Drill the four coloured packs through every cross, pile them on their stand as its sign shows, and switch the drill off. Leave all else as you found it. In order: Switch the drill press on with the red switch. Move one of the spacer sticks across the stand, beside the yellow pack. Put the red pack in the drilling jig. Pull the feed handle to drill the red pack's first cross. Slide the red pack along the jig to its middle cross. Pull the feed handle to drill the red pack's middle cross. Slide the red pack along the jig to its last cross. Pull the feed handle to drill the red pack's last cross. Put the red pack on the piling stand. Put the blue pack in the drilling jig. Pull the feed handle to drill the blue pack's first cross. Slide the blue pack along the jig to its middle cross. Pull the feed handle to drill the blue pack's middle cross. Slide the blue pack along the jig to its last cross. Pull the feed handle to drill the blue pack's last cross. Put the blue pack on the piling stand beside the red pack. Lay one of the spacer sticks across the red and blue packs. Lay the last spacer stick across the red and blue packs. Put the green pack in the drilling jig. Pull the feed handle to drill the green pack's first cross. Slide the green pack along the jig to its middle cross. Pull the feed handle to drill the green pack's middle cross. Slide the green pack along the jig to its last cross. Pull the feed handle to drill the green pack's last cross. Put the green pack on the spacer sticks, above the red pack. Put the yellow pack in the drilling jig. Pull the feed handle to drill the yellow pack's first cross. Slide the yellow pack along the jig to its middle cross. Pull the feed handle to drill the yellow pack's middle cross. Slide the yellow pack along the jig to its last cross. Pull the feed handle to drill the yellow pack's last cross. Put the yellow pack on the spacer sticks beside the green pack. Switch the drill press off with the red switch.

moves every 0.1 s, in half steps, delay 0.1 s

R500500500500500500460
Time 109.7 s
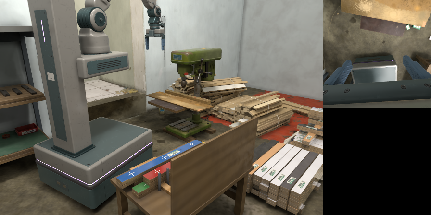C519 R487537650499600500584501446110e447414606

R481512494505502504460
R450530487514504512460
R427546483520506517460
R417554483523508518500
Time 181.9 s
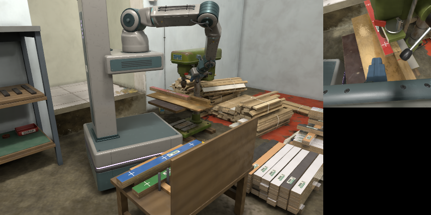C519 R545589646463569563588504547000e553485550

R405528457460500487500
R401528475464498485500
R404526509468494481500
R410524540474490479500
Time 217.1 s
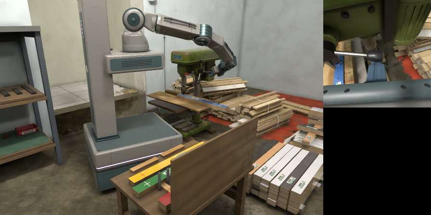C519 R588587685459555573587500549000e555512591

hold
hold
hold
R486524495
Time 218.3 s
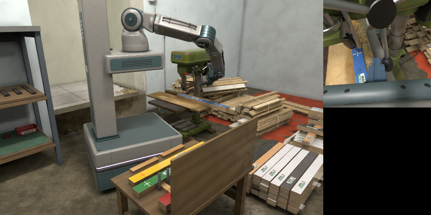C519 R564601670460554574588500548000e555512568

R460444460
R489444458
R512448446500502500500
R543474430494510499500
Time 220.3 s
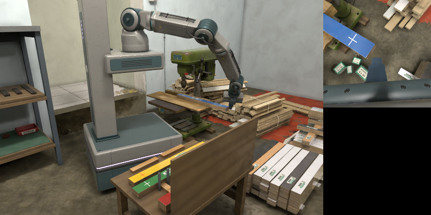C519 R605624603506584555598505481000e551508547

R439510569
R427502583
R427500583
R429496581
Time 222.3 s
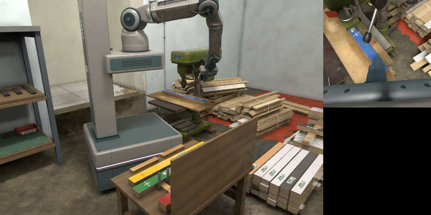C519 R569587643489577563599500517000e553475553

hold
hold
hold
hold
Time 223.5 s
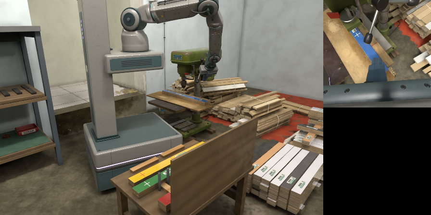C519 R569587643488576564598500518000e553477553

R462496539526470511500
R462496539526470511500
R460500543524472509500
R459506546523472508500
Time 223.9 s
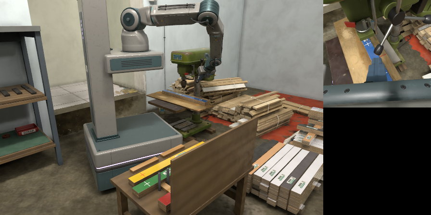C519 R561586651469563572592502538000e553491550

R464522552516480505500
R477540552
R503552550503498500500
R530558543
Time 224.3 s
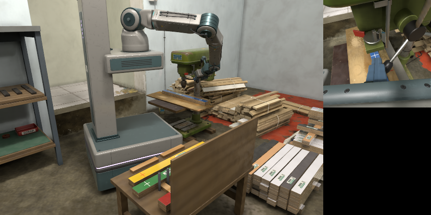C519 R555590660459555573587500549000e554501555

R554556545
R562548546
R560532540
R548516531
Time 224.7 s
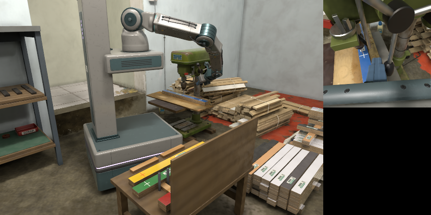C519 R565601671459554573587500549000e555515571

R543506527
R548502527
R549496528
R549492528
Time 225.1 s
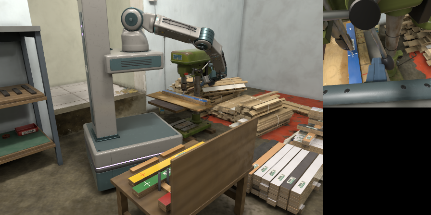C519 R572602675458554573587500550000e554517578

R549486528
R549480528
R543476527
R543472527
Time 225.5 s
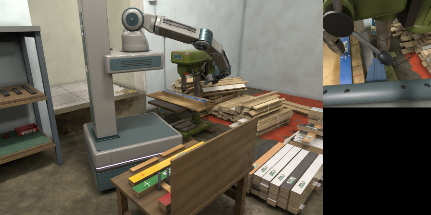C519 R578600679458554573587500550000e554518583

R542468526
R538464524
R528462521
R525464516
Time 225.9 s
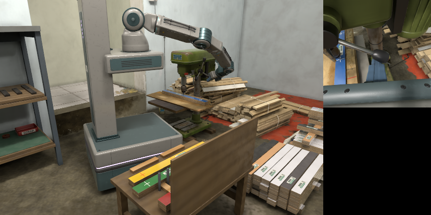C519 R584595683458555572587500550000e554516589

R521464514
R518464514
R517462512
R514462512
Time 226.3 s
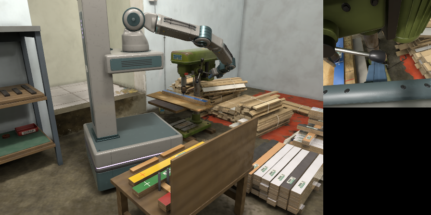C519 R586590684459555572587500549000e555514591

R509470508
hold
R502486506
hold
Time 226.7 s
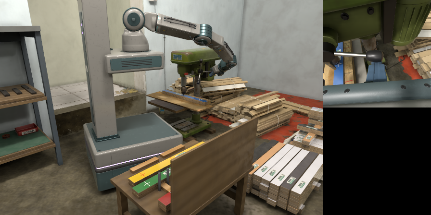C519 R588587685459555573587500549000e555512591

hold
R500492503
R488522494
R470556483
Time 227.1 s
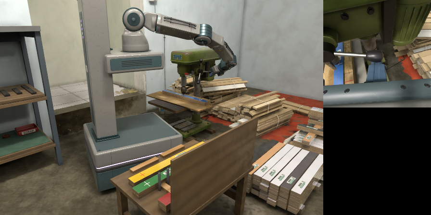C519 R588587685459555573587500549000e555512591

R445574467
R427562457
R408536451
R400508447
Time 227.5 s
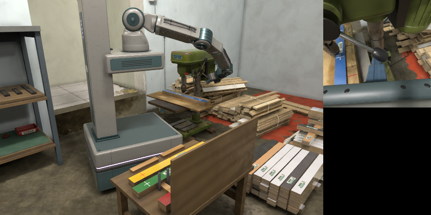C519 R580601679460555573588500548000e554517583

R405480444
R412460443
R434448452
R456446458
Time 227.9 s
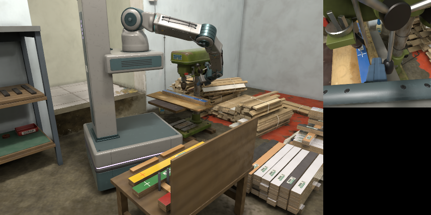C519 R561599668460554573588500548000e555510564

R481446462
R502448456
R527468447496508498500
R532498443492516499500
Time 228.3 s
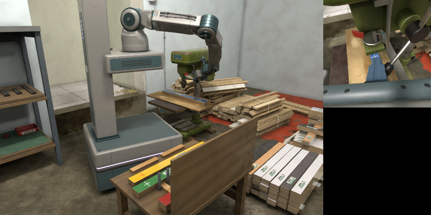C519 R555589659459555573587500549000e554500554

R538532451486524498500
R540554457483530498500
R538564461480534497500
R538566461479534496500
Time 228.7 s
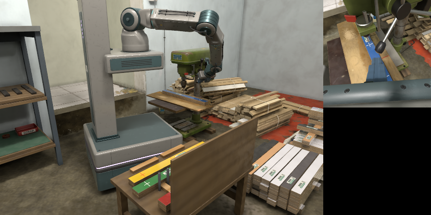C519 R563593649471562574594502534000e552497548

R538564461479534496500
R540564460479534496500
R539564458481534494500
R537566460481534494500
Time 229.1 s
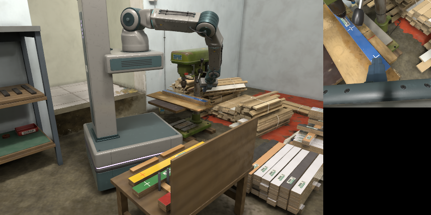C519 R571607641491572569599503510000e552498548

R530574467482530496500
R520578480486524498500
R497568502492514499500
R476546525
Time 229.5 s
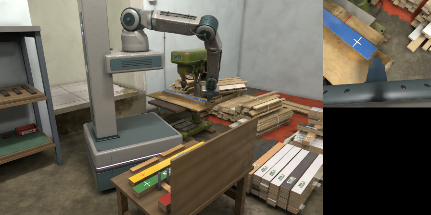C519 R577622634506580560599501489000e553504552

R456522551
R439506569
R427502580
R427500580
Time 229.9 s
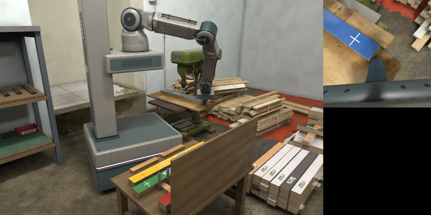C519 R570628643508581558599500486000e554509559

R429498579e506514558
R431498577
R437498570
R446498561
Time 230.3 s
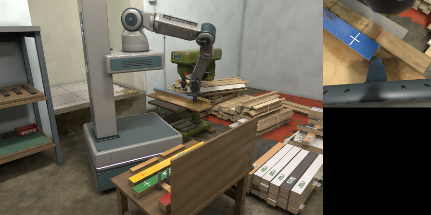C519 R553628661508581558599500486000e556512574

R465500536
R487496512
R502476489500498500500
R508454471502496499500
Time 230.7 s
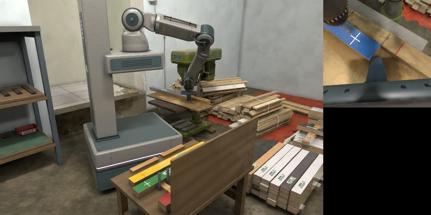C519 R547628667508581558599500486000e556513579

R521452449503490500500
R537460432504482499500
R546458425506478501500
R549448428506480501500
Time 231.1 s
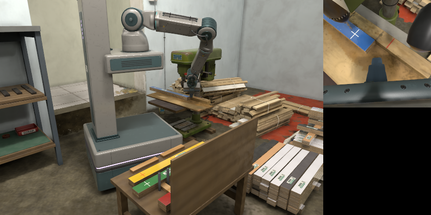C519 R551619658504580560600500493000e557504569

R547430447503482500500
R545416466503482500500
R543408480503482500500
R540408483504484502500
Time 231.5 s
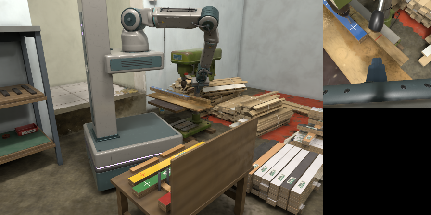C519 R561605647496578562600500507000e555490557

R534416489503488500500e489430486
R529432488503490500500e491442494
R516460495e494468495
Re498492497
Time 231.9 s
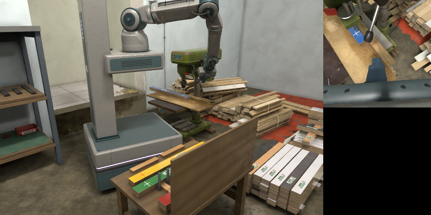C519 R568589643489577563599500517000e553476554

hold
R500500500
hold
hold
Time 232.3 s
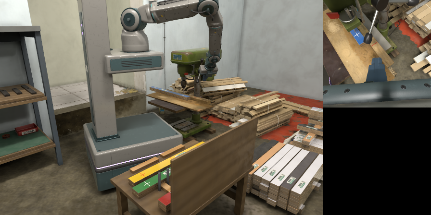C519 R569587643489577563598500518000e553475554

hold
hold
hold
hold
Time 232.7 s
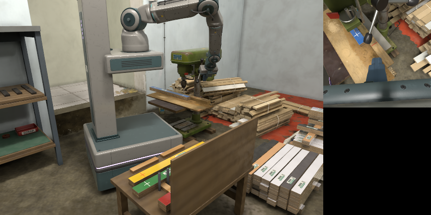C519 R569587643489577563598500517000e553475554

hold
hold
hold
hold
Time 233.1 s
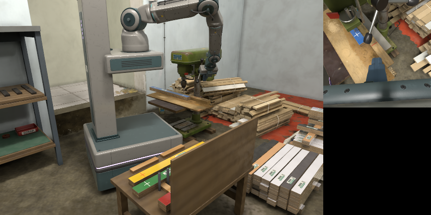C519 R569587643489577563598500517000e553475554

R485498516511488504500
R470496533520476507500
R460498540526470508500
R459496541526470508500
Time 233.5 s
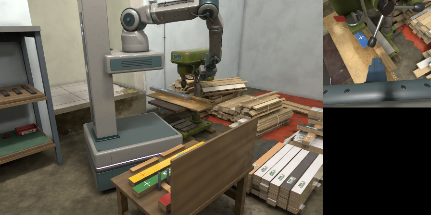C519 R565586647479570568596501528000e553484551

R459500541526470511500
R459506546523474510500
R466524551516482505500
R478540554508492501500
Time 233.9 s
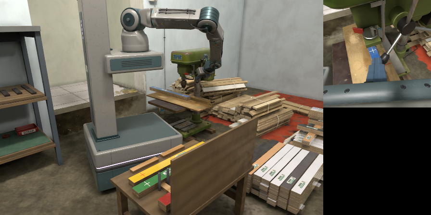C519 R558586655463557573589501545000e554495551

R505552549
R533558543500500500500
R553556543
R562548546
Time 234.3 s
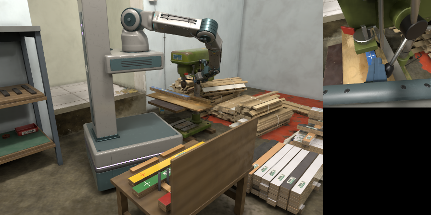C519 R558595665459554574587500549000e555507560

R560532540
R551516531
R542506526
R548500527
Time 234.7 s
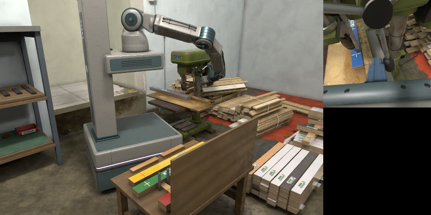C519 R568602673458554573587500550000e555516573

R549496528
R549492528
R550486527497504500500
R550482527
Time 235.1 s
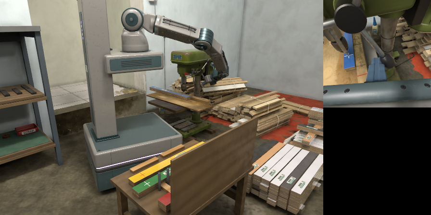C519 R576601677458554573587500550000e554518581

R546476528
R545472526
R541468524
R535464524
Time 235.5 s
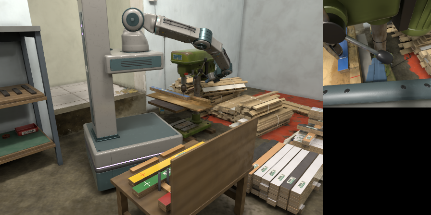C519 R581598681458554573587500550000e554517586

R529462518
R525464516
R521464514
R520464513
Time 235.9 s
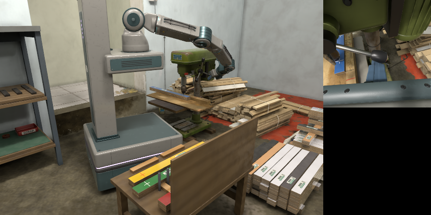C519 R585593684458555572587501550000e555515590

R517462512
R514462512
R509470508
R504486505
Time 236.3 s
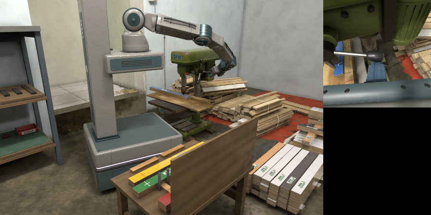C519 R588587685459555573587500549000e555512591

hold
hold
hold
R488522494
